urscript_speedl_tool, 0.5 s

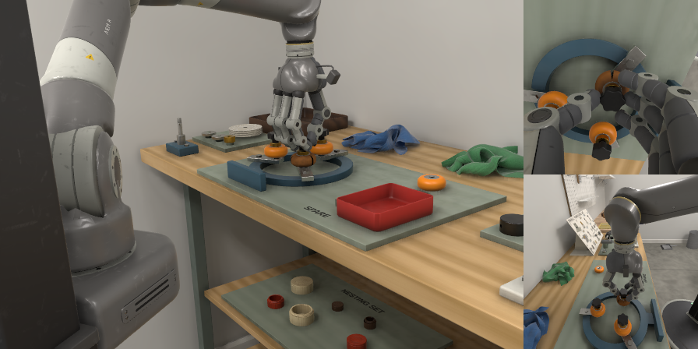R 75 286 1230, 0 100 0, -77 0 -63, 29, tips 0 -25 175, 30 18 176, 0 27 179, -30 18 176. Base. Camera 390, -2 28 96, 100 6 0

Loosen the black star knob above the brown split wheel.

speedl(in_tool([-0.005, 0.001, 0.000, -0.01, -0.01, -2.15]), a=5)
rq_move(232)
set_thumb([0.000, -0.007, 0.001])
set_index([0.000, 0.002, 0.000])
set_middle([0.000, 0.003, 0.001])
set_ring([0.000, 0.002, 0.000])
set_base([0.000, 0.000, 0.000])
